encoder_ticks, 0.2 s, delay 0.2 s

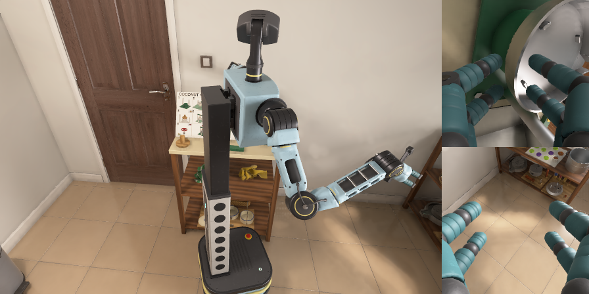R joints 1 36 13 113 -125 63 -106, 558 -340 275, 78 28 -56, 34 -94 0, 66, tips 19 -41 131, 19 41 131, -19 41 131, -19 -41 131. L joints 21 81 -54 52 -50 81 -136, 305 570 104, 0 -53 -85, 0 -85 53, 25, tips 19 20 131, 19 -21 131, -19 -21 131, -19 20 131. Torso joints 848. Base. Camera -278 -926 907, 17 81 -56, 98 -21 0
2064,2459,2199,3329,624,2767,841,66,19,-41,131,19,41,131,-19,41,131,-19,-41,131,2282,2972,1437,2634,1480,2966,503,25,19,20,131,19,-21,131,-19,-21,131,-19,20,131,848,0,0,2048

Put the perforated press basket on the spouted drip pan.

2065,2459,2199,3329,624,2767,841,66,19,-42,131,19,41,131,-19,41,131,-19,-41,131,2273,3051,1444,2715,1516,2974,532,24,19,21,131,19,-21,131,-19,-21,131,-19,21,131,848,0,0,2048
